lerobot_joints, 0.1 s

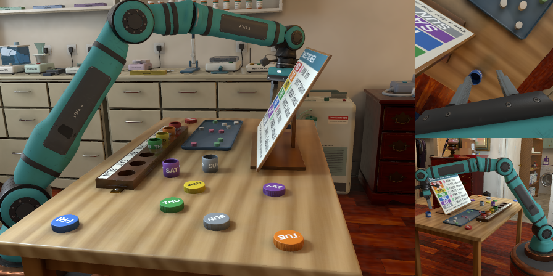R joints -17 30 71 -2 89 -12, 874 248 847, -16 -9 -98, -50 87 0, 56. Camera 489 -1068 1091, 9 96 -26, 99 -10 -3
{"j1.pos": -17.5, "j2.pos": 30.1, "j3.pos": 70.7, "j4.pos": -2.1, "j5.pos": 88.9, "j6.pos": -12.1, "grip.pos": 51}

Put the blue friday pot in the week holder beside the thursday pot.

{"j1.pos": -15.8, "j2.pos": 32.1, "j3.pos": 68.8, "j4.pos": -2.5, "j5.pos": 88.5, "j6.pos": -13.8, "grip.pos": 51}
